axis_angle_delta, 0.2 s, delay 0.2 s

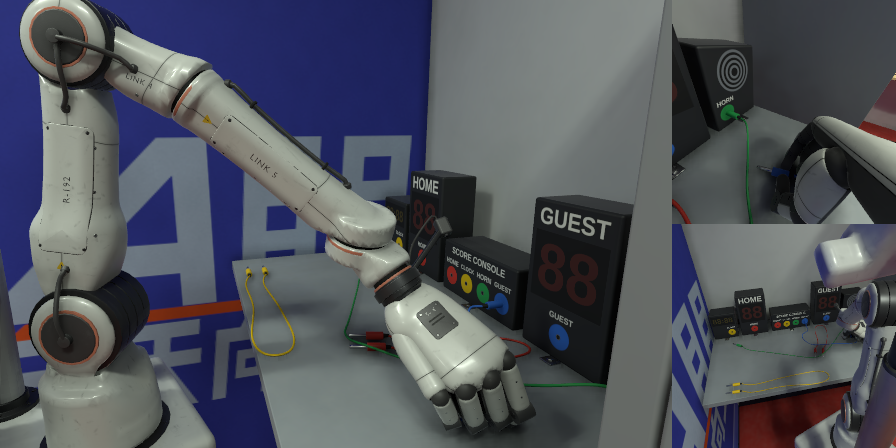R 459 -371 0, 43 -9 -90, -22 -98 -1, 0, tips 24 50 154, 26 79 156, 9 62 97, -14 57 87, -30 57 78. Base. Camera -2 -652 363, 58 79 -22, 80 -59 0

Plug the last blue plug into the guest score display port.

position: 0.2 0.1 3.2; rotation: 0.56 -0.42 -0.72 0.7; gripper: 0.0; thumb: 0.0 0.3 -0.1; index: 0.1 -0.3 -0.1; middle: 0.0 0.1 -0.5; ring: -0.1 0.3 -0.4; little: 0.0 0.1 -0.3
base: 0.0 0.0 0.0
